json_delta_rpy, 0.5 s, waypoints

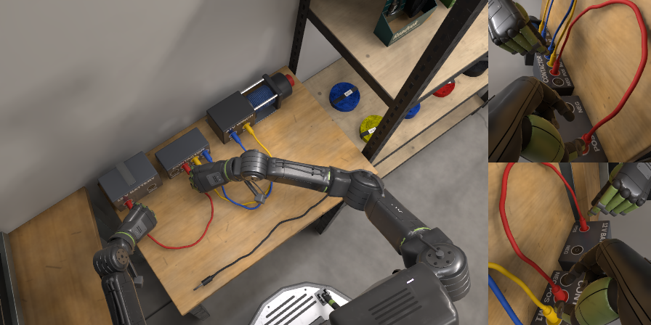R 616 38 78, 62 -1 -78, 2 100 1, 13, tips 15 27 124, 15 67 125, 6 44 72, -10 40 64, -21 40 57. L 615 249 78, 62 1 -79, 0 100 1, 14, tips 15 -26 124, 15 -67 125, 7 -43 72, -10 -40 64, -21 -39 57. Base. Camera 175 210 1408, 28 -21 -94, -58 -81 1

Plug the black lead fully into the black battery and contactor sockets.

{"right": {"position": {"x": -96.5, "y": -127.9, "z": 39.8}, "rotation": {"roll": -0.9, "pitch": -0.8, "yaw": -34.0}, "grip": 0.19, "thumb": {"thumb_x": 0.0, "thumb_y": -4.0, "thumb_z": 0.0}, "index": {"index_x": 0.1, "index_y": 3.4, "index_z": 0.1}, "middle": {"middle_x": 0.0, "middle_y": -0.4, "middle_z": 2.8}, "ring": {"ring_x": 0.0, "ring_y": 0.0, "ring_z": 2.6}, "little": {"little_x": -0.3, "little_y": -1.1, "little_z": 3.3}}, "left": {"position": {"x": -97.8, "y": -32.4, "z": 39.6}, "rotation": {"roll": 0.2, "pitch": -1.1, "yaw": 34.0}, "grip": 0.19, "thumb": {"thumb_x": 0.0, "thumb_y": 3.6, "thumb_z": 0.4}, "index": {"index_x": -0.7, "index_y": -2.8, "index_z": -0.2}, "middle": {"middle_x": 0.0, "middle_y": -0.3, "middle_z": 2.7}, "ring": {"ring_x": 0.0, "ring_y": 0.2, "ring_z": 2.9}, "little": {"little_x": 0.2, "little_y": -0.1, "little_z": 1.6}}, "base": {"forward": 0.1, "left": -0.1, "turn_left": 0.0}}
